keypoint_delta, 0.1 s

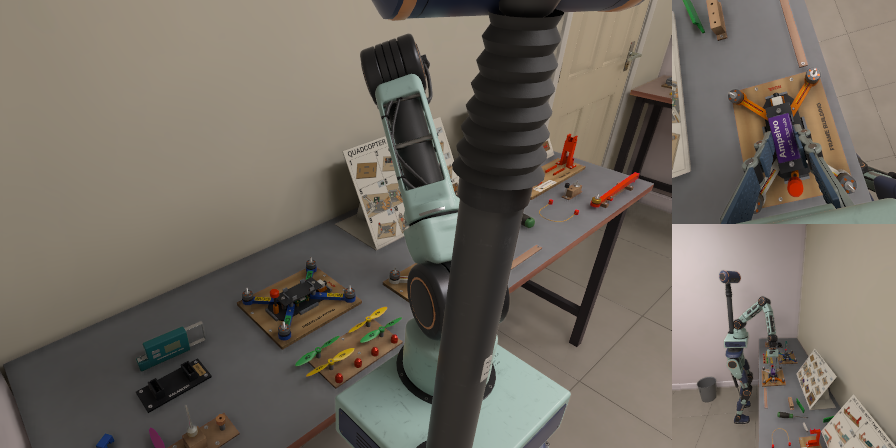R 268 759 1033, 26 94 22, 65 0 -76, 33. Base. Camera 833, -1 53 85, 100 1 0

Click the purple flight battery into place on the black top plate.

R500501500507500492493500508
